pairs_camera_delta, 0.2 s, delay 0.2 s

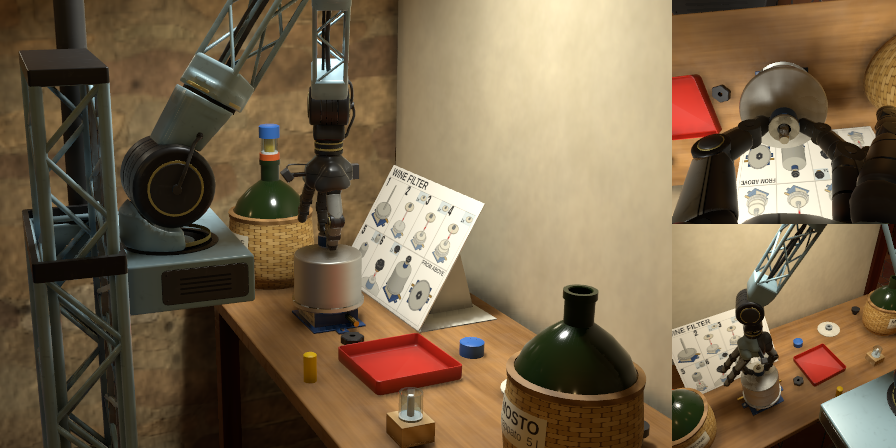R -16 23 2081, 0 96 28, -25 -27 93, 34, tips 0 -30 176, 30 120 161, 0 27 178, -30 120 161. Camera 774, 0 -96 -27

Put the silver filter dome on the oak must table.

position x=+0 y=-14 z=-4 grip=-15 thumb thumb_x=+0 thumb_y=+21 thumb_z=-7 index index_x=+0 index_y=-12 index_z=+9 middle middle_x=+0 middle_y=-31 middle_z=-13 ring ring_x=+0 ring_y=-12 ring_z=+9
